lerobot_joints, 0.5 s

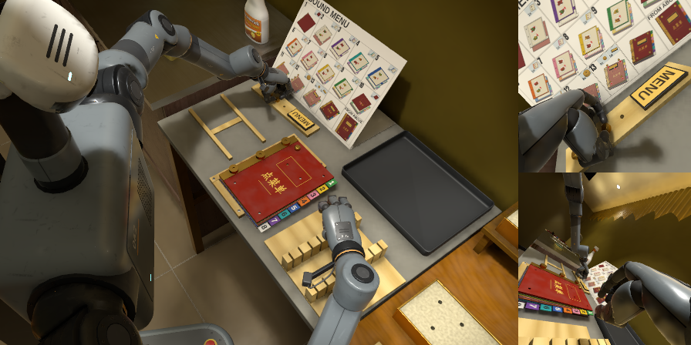R joints 38 31 -66 80 -36 31 76, 482 137 153, 5 64 -77, 5 77 64, 12, tips 17 32 123, 25 61 125, 6 61 124, -14 61 121. L joints 18 79 -72 53 -8 8 121, 459 683 13, -1 0 -100, -89 -45 1, 4, tips 17 -31 107, 25 -59 109, 6 -44 71, -13 -41 63. Torso joints 802. Base. Camera 261 -395 1042, 8 61 -79, 99 -13 -1
{"right_j1.pos": 37.5, "right_j2.pos": 30.8, "right_j3.pos": -66.3, "right_j4.pos": 79.5, "right_j5.pos": -36.1, "right_j6.pos": 30.6, "right_j7.pos": 76.4, "right_grip.pos": 13, "right_thumb_x.pos": 16.8, "right_thumb_y.pos": 32.4, "right_thumb_z.pos": 123.2, "right_index_x.pos": 24.8, "right_index_y.pos": 61.3, "right_index_z.pos": 124.8, "right_middle_x.pos": 5.6, "right_middle_y.pos": 61.0, "right_middle_z.pos": 124.4, "right_ring_x.pos": -13.9, "right_ring_y.pos": 61.4, "right_ring_z.pos": 120.8, "left_j1.pos": 17.6, "left_j2.pos": 78.8, "left_j3.pos": -72.0, "left_j4.pos": 53.5, "left_j5.pos": -8.3, "left_j6.pos": 8.1, "left_j7.pos": 121.0, "left_grip.pos": 4, "left_thumb_x.pos": 17.1, "left_thumb_y.pos": -30.7, "left_thumb_z.pos": 107.1, "left_index_x.pos": 25.0, "left_index_y.pos": -59.0, "left_index_z.pos": 108.5, "left_middle_x.pos": 5.6, "left_middle_y.pos": -44.0, "left_middle_z.pos": 70.7, "left_ring_x.pos": -13.2, "left_ring_y.pos": -40.6, "left_ring_z.pos": 62.7, "t1.pos": 802.3, "forward.pos": 0.0, "left.pos": 0.0, "turn_left.pos": 0.0}

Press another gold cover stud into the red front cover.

{"right_j1.pos": 37.5, "right_j2.pos": 30.9, "right_j3.pos": -66.2, "right_j4.pos": 79.6, "right_j5.pos": -36.1, "right_j6.pos": 30.7, "right_j7.pos": 76.3, "right_grip.pos": 13, "right_thumb_x.pos": 16.9, "right_thumb_y.pos": 32.3, "right_thumb_z.pos": 123.2, "right_index_x.pos": 24.6, "right_index_y.pos": 61.8, "right_index_z.pos": 124.7, "right_middle_x.pos": 5.6, "right_middle_y.pos": 60.3, "right_middle_z.pos": 124.4, "right_ring_x.pos": -13.4, "right_ring_y.pos": 60.7, "right_ring_z.pos": 120.7, "left_j1.pos": 20.1, "left_j2.pos": 84.3, "left_j3.pos": -75.8, "left_j4.pos": 61.1, "left_j5.pos": -9.2, "left_j6.pos": 5.5, "left_j7.pos": 124.9, "left_grip.pos": 0, "left_thumb_x.pos": 18.3, "left_thumb_y.pos": -37.9, "left_thumb_z.pos": 105.0, "left_index_x.pos": 24.0, "left_index_y.pos": -51.0, "left_index_z.pos": 104.7, "left_middle_x.pos": 5.6, "left_middle_y.pos": -44.1, "left_middle_z.pos": 65.7, "left_ring_x.pos": -13.2, "left_ring_y.pos": -41.1, "left_ring_z.pos": 58.4, "t1.pos": 802.3, "forward.pos": 0.0, "left.pos": 0.0, "turn_left.pos": 0.0}
